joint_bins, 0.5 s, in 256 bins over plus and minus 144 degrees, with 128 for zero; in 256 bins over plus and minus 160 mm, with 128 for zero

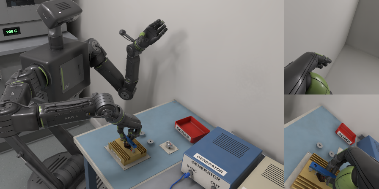R joints 106 54 -98 99 112 -58 -22, 496 -178 78, 0 0 -100, 47 88 0, 8, tips 15 36 124, 24 58 125, 6 59 125, -10 40 62, -21 40 56. L joints 35 15 1 138 32 -36 69, 418 144 393, 45 -83 33, -48 -53 -70, 96, tips 15 12 123, 21 -106 124, 4 -106 125, -13 -107 122, -28 -104 102. Torso joints 296. Base. Camera 861 -874 756, -35 78 -52, 90 44 5

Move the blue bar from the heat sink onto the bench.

129 120 128 126 127 129 134 0 127 127 128 128 128 128 128 128 128 128 129 125 127 128 126 128 128 128 128 128 128 128 255 128 128 128 128 128 128 128 128 128 128 128 128 128 128 128 128 128 128 128
